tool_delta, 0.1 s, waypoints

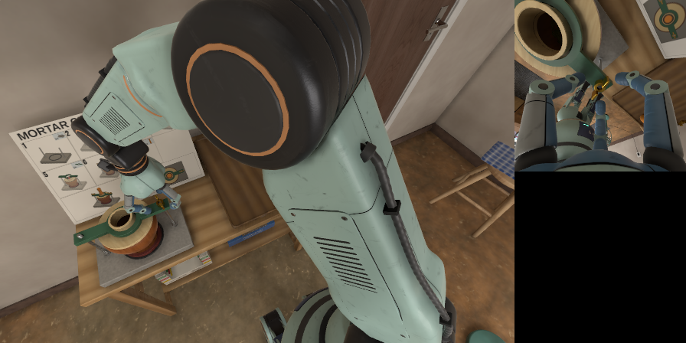R -244 533 288, 0 100 0, 73 0 69, 53, tips 0 -33 146, 29 17 146, -31 19 147. Base. Camera 706, 0 82 58, 100 0 0

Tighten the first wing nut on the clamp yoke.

R500500500500500417498t500500500i501500500m501499500 B500500500
